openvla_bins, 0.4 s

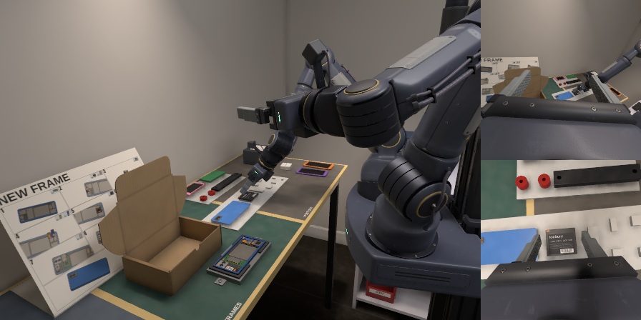R 31 102 1243, -49 70 52, 47 -30 83, 75. L 57 -102 610, -48 -19 86, 86 -29 42, 110. Camera 549, -4 -95 -32

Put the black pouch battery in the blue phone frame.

128 129 127 128 128 128 174 128 128 128 128 128 128 255
